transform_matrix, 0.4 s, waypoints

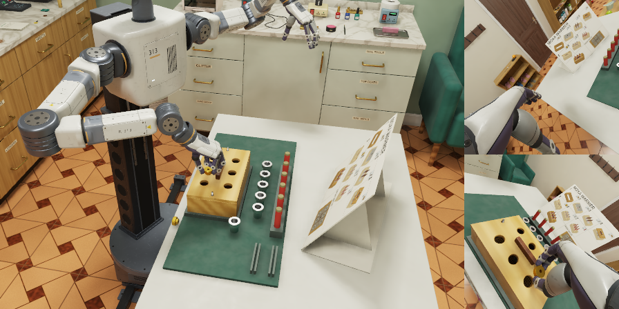R 487 -186 997, 0 0 -100, 65 76 0, 18, tips 15 31 124, 24 65 125, 6 64 125, -10 42 56, -22 41 52. L 403 425 1193, 0 0 -100, -100 0 0, 96, tips 15 12 123, 21 -106 124, 4 -106 125, -13 -107 122, -28 -104 102. Base. Camera 1189 -981 1810, -50 64 -58, 78 62 2
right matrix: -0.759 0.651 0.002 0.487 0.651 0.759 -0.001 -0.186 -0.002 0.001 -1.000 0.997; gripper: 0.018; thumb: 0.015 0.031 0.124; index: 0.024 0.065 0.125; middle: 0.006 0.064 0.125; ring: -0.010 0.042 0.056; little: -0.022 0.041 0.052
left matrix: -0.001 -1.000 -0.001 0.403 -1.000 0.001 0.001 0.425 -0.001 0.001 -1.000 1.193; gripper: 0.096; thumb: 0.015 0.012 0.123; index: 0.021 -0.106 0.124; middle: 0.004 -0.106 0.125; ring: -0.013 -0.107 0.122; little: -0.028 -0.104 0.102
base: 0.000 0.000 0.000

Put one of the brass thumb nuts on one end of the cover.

right matrix: -0.814 0.581 0.003 0.456 0.581 0.814 -0.002 -0.098 -0.004 0.000 -1.000 0.997; gripper: 0.004; thumb: 0.017 0.046 0.120; index: 0.023 0.056 0.123; middle: 0.006 0.056 0.123; ring: -0.010 0.044 0.055; little: -0.022 0.042 0.051
left matrix: -0.001 -1.000 0.000 0.403 -1.000 0.001 0.000 0.425 0.000 0.000 -1.000 1.193
